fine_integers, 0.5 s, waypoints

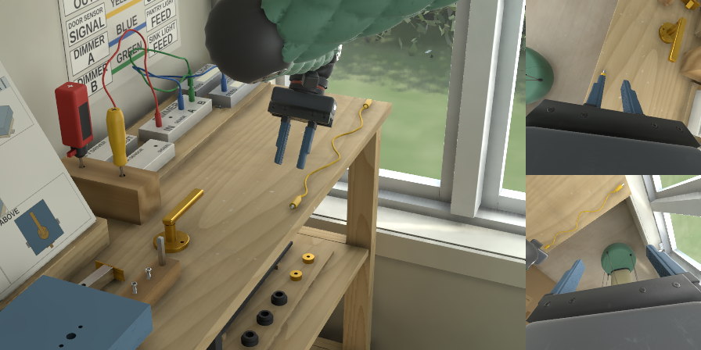R 637 -68 341, 0 0 -100, 0 -100 0, 110. L 632 305 82, -16 55 -82, 91 40 9, 30. Camera -252 1356 795, 59 -65 -48, -75 -66 -2
63699,-6794,34086,31402,-23,-27,11000,63161,30545,8228,-14019,-22230,-5513,2960

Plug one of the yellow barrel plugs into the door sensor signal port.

63712,-6816,34071,31412,-23,-20,11000,61235,30849,5269,-14286,-19830,-5928,2960
